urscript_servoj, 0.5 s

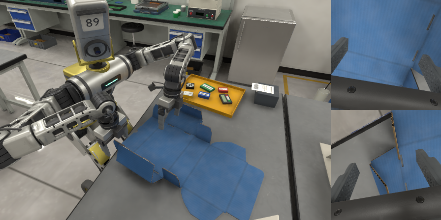R joints 112 61 -91 129 113 -92 70, 312 -191 110, -3 11 -99, 0 99 11, 89. L joints 115 22 -99 97 115 -83 73, 410 21 127, 0 -10 -99, -1 99 -10, 110. Torso joints 241. Base. Camera 752 -517 702, -43 64 -64, 83 56 1
servoj([1.9556, 1.0656, -1.5944, 2.2588, 1.9784, -1.6033, 1.2131]) # right
rq_move(50) # right
servoj([2.0114, 0.3753, -1.7194, 1.6860, 2.0085, -1.4452, 1.2794]) # left
rq_move(0) # left
set_torso([0.241])
set_base([0.000, 0.000, 0.0000])

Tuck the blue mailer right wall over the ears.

servoj([1.9883, 0.9669, -1.5863, 2.3532, 2.1009, -1.6602, 1.3992]) # right
rq_move(254) # right
servoj([1.8751, 0.2744, -1.8722, 1.7175, 1.8396, -1.3176, 1.3720]) # left
